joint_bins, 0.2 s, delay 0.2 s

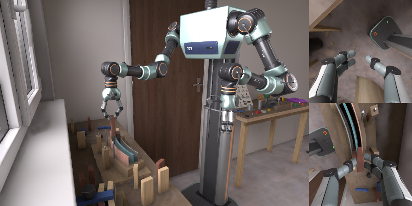R joints 38 -12 61 -10 -98 24, 608 -137 1019, 2 -1 -100, 95 -31 3, 11, tips 0 -15 145, 12 13 146, -12 13 147. L joints -19 27 131 27 -108 60, 305 299 1017, 0 -1 -100, -75 -66 1, 23, tips 0 21 145, 12 -19 146, -12 -19 146. Torso joints 911. Base. Camera 1003 713 1320, -60 -76 -25, -79 62 -1

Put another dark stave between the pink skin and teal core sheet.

128 129 125 129 131 128 0 128 128 128 128 128 128 128 128 128 128 128 128 128 128 128 49 128 128 128 128 128 128 128 128 128 128 128 128 128
